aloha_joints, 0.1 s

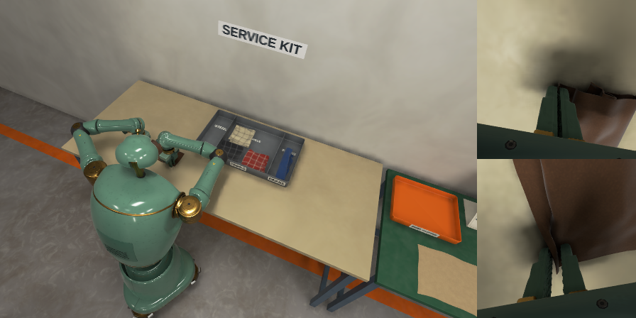R joints 111 6 -86 105 132 -116 -124, 431 42 13, 0 -1 -100, 99 -15 0, 13. L joints 110 59 -84 127 135 -118 9, 453 240 16, 1 1 -100, 99 -15 0, 2. Torso joints 150. Base. Camera -352 -580 1287, 60 17 -78, 36 -93 7
[1.924, 1.032, -1.463, 2.221, 2.348, -2.056, 0.162, 0.01, 1.937, 0.099, -1.496, 1.825, 2.306, -2.024, -2.158, 0.12, 0.150, 0.000, 0.000, 0.000]

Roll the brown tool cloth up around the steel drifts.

[1.925, 1.031, -1.463, 2.220, 2.349, -2.056, 0.162, 0.00, 1.936, 0.097, -1.498, 1.832, 2.304, -2.020, -2.152, 0.09, 0.150, 0.000, 0.000, 0.000]
